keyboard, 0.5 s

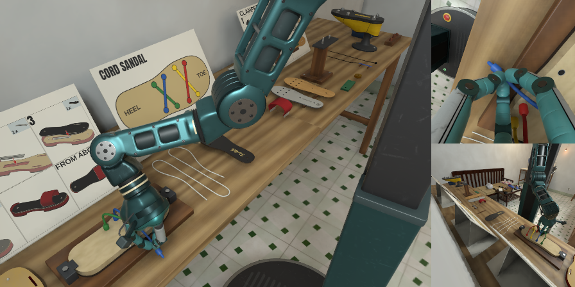R -147 633 449, 4 100 -2, -73 5 68, 0, tips 0 -4 154, 10 6 155, -8 5 156. Base. Camera 669, -1 62 79, 100 1 0

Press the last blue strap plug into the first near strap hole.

> z7 thumb 0 10 -5 index -12 -6 -8 middle 13 -7 -8
